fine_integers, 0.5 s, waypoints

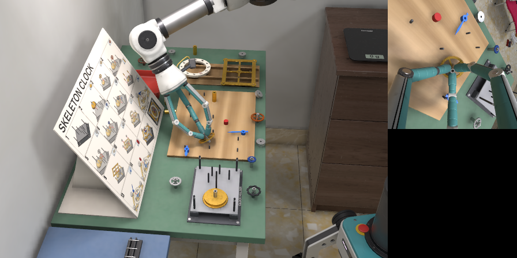R 603 -115 36, -44 39 -81, 7 91 40, 5, tips 0 -9 200, 9 5 200, -7 4 200. Base. Camera 770 931 946, -10 -76 -65, -99 15 -2
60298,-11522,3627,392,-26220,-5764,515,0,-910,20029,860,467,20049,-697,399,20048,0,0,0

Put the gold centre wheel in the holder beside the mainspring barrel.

60030,-9964,6627,514,-26178,-5804,0,0,190,19529,-417,-323,19390,603,-401,19348,1,14,1
